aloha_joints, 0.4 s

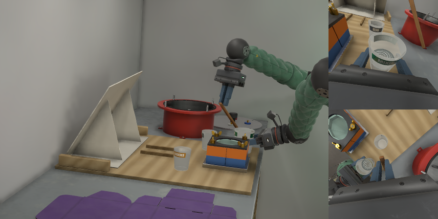R joints 122 80 -100 110 -76 91 -4, 665 -518 186, 24 17 -96, 59 -81 0, 11. L joints 116 -15 -112 106 31 -72 -60, 600 -449 51, 82 -47 -32, -50 -87 0, 68. Torso joints 458. Base. Camera 1301 1446 576, -20 -96 -21, -98 19 7
[2.032, -0.264, -1.952, 1.850, 0.536, -1.257, -1.055, 0.62, 2.121, 1.389, -1.741, 1.924, -1.333, 1.584, -0.065, 0.10, 0.458, 0.000, 0.000, 0.000]

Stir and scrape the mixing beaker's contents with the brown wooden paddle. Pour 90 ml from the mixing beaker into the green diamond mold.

[2.032, -0.264, -1.953, 1.849, 0.538, -1.255, -1.056, 0.58, 2.088, 1.466, -1.660, 1.919, -1.085, 1.427, -0.487, 0.00, 0.458, 0.000, 0.000, 0.000]
